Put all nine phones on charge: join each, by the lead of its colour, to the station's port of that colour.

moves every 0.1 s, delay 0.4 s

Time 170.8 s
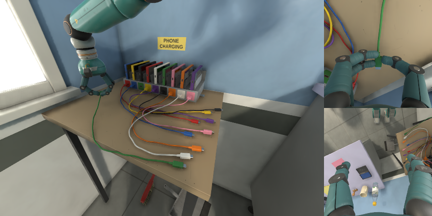C531 R563452256500600500430500572126t500425646i512574647m488574647e597429200 L439553366502600507402503481008t500515629i512493630m488488630e497475321 E546531

L530504524501520499500e496504502
L522507520501513499500e494506504
L516507517501507499500e493506505
L510507514e493506505
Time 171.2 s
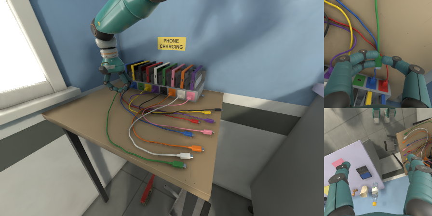C531 R563452256500600500430500572126t500425646i512574647m488574647e598429200 L455554377505600505403504522008t500515629i512493630m488488630e499476319 E546531

L505506509500501500500e494505504
L502504505
hold
hold
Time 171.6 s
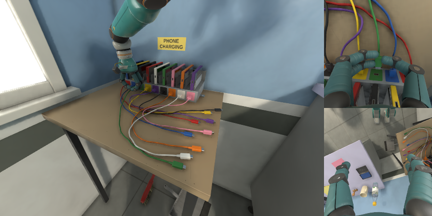C531 R563452256500600500430500572126t500425646i512574647m488574647e597429200 L466556386507600504410505543008t500515629i512493630m488488630e497478321 E546531

hold
hold
hold
hold
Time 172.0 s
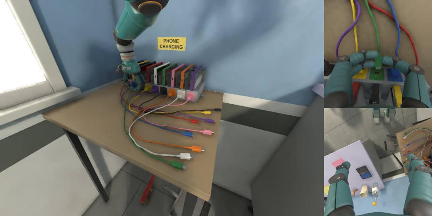C531 R563452256500600500430500572126t500425646i512574647m488574647e597429200 L467558389507600504410505544008t500515629i512493630m488488630e495480322 E546531

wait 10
L501499502499500501500
L503499504498500503500
L505499507496501504500
L506499509495501505500
L504499508497501504500
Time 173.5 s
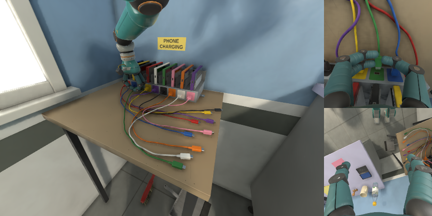C531 R563452256500600500430500572126t500425646i512574647m488574647e597429200 L467558389507600504410505544008t500515629i512493630m488488630e495480322 E546531

L503500506
L503501505502500499500
L503502504503500498500
L503502504503500498500
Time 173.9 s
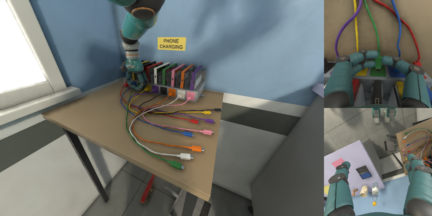C531 R563452256500600500430500572126t500425646i512574647m488574647e597429200 L469558392501600498411502545008t500515629i512493630m488488630e492481324 E546531

L503502504503501499500
hold
hold
L503502505501500499500
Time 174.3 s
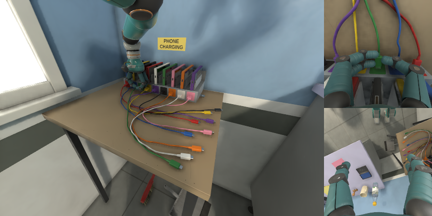C531 R563452256500600500430500572126t500425646i512574647m488574647e597429200 L469558394501600500411501545008t500515629i512493630m488488631e491482325 E546531

L504502506502500498500
L505503507503500498500
L505503508504500498500
L505503509
